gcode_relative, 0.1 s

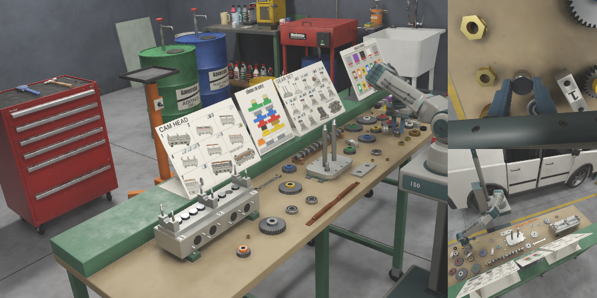R -397 -408 38, 1 0 -100, 2 -100 0, 28. Base. Camera 1604 522 906, -62 -68 -40, -71 70 -9

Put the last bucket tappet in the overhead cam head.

G91 G1 X13.0 Y-2.5 Z19.1 A0.0 B0.0 C0.0 S0.0
